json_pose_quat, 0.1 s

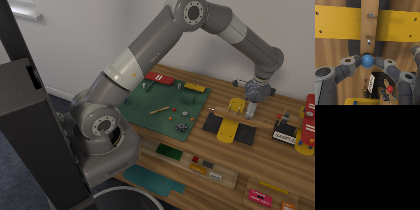R 698 -108 902, 3 2 -100, 86 51 4, 22, tips 0 -24 175, 30 95 176, 0 22 177, -30 106 172. Base. Camera -50 -518 1636, 40 63 -67, 84 -55 -2
{"arm": {"position": [0.698, -0.108, 0.902], "rotation": [0.010, 0.494, 0.869, 0.017], "gripper": 0.022, "thumb": [0.000, -0.024, 0.175], "index": [0.030, 0.095, 0.176], "middle": [0.000, 0.022, 0.177], "ring": [-0.030, 0.106, 0.172]}, "base": [0.000, 0.000, 0.000]}

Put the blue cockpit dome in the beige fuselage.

{"arm": {"position": [0.698, -0.108, 0.894], "gripper": 0.008, "thumb": [0.000, -0.015, 0.173], "index": [0.030, 0.095, 0.177], "middle": [0.000, 0.008, 0.173], "ring": [-0.030, 0.107, 0.171]}}
